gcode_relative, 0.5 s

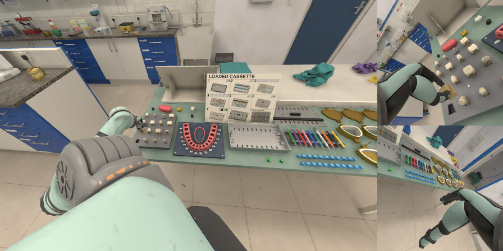R 438 -224 1042, 0 0 -100, 100 0 0, 81, tips 13 -10 103, 18 89 104, 3 90 105. L 152 606 905, 0 0 -100, -52 -86 0, 5, tips 13 -27 104, 14 -51 106, 6 -37 54. Base. Head 52 45. Camera 75 65 1431, 39 55 -73, 78 -62 -5

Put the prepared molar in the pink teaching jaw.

T1 G91 G1 X0.8 Y0.2 Z-0.4
T2 G91 G1 X94.1 Y-67.5 Z0.0 A0.0 B-0.4 C18.6 S0.0
T2 M100 (middle) 0.0 -1.0 -1.5
